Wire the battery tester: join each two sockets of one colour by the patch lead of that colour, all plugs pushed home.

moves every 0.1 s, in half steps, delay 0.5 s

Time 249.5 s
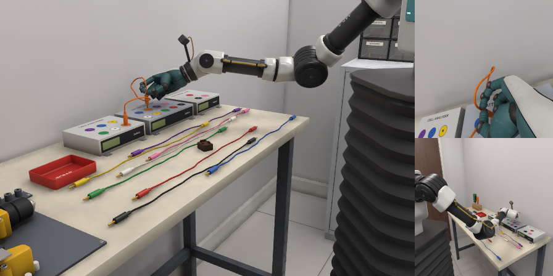C520 R450574562438546436434513574000t517537606i523552608m507545563r490543556l478542551e574551551

R505502512
R507504512
hold
hold
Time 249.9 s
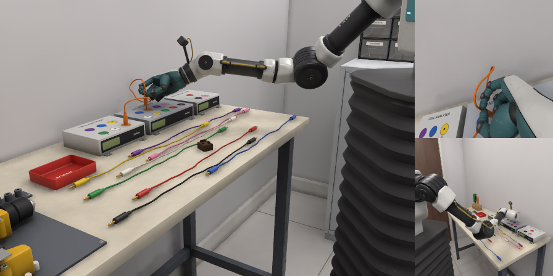C520 R449575560438546436434513574000t517537606i523552608m507545563r490543556l478542551e574552549

hold
hold
hold
hold
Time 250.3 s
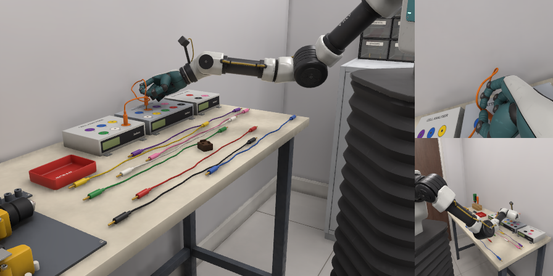C520 R450575563438546436434513574000t518537606i523552608m507545563r490543556l478542551e574551550

hold
hold
hold
hold
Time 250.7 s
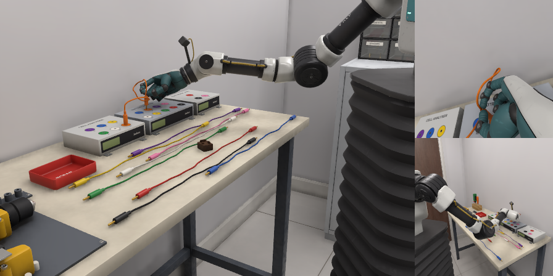C520 R450576563438546436434513574000t517537606i523553608m507545563r490543556l478542551e574551551

hold
hold
hold
hold
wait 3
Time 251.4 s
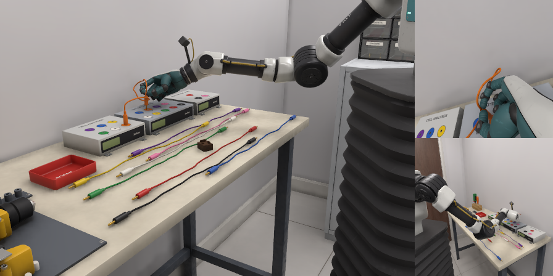C520 R450576563438546436434513574000t518537606i523553608m507545563r490543556l478542551e574551551

hold
hold
hold
hold
hold
R502502499
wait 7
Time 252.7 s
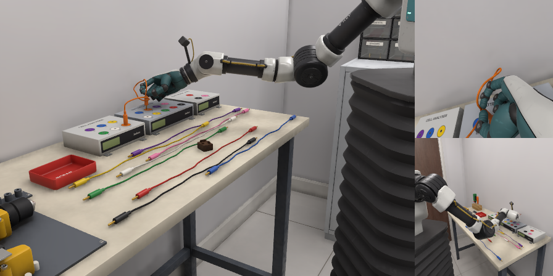C520 R450576563438546436434513574000t518537606i523552608m507545563r490543556l478542551e574551551

hold
hold
hold
hold
R502498499
